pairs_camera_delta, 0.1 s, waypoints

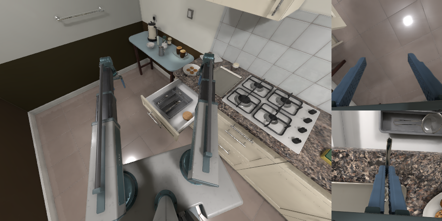R 298 -234 970, 1 54 84, -61 -66 43, 5. L -399 -197 946, 0 55 84, -96 24 -16, 80. Camera 883, 0 -54 -84

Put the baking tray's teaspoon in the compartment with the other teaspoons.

R: position x=-77 y=+1 z=-1 rotation rx=-0.1 ry=+0.5 rz=+1.6 grip=-5 | L: position x=+1 y=+0 z=+0 rotation rx=+0.1 ry=+0.0 rz=+0.0
